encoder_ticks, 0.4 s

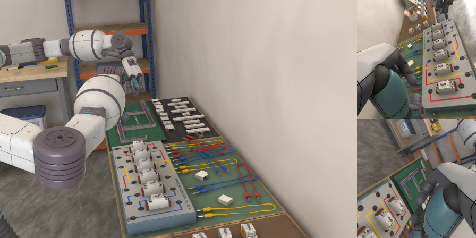R joints 82 29 -79 113 84 -51 -43, 541 168 286, 38 25 -89, -43 90 6, 11, tips 24 35 133, 26 80 135, 8 54 92. L joints 53 78 -43 100 110 -68 -47, 579 448 281, 1 -3 -100, -47 88 -3, 8, tips 24 -38 133, 26 -79 135, 8 -54 93. Torso joints 568. Base. Camera 641 -1237 843, 8 92 -38, 99 -10 -4
2983,2373,1154,3329,3002,1464,1559,11,24,35,133,26,80,135,8,54,92,2649,2933,1564,3189,3302,1278,1508,8,24,-38,133,26,-79,135,8,-54,93,568,0,0,2048

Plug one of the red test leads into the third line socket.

2983,2371,1153,3327,3003,1464,1558,12,24,35,134,26,81,135,8,54,93,2649,2931,1564,3186,3303,1277,1506,8,24,-38,133,26,-78,136,8,-54,92,568,14,49,1997
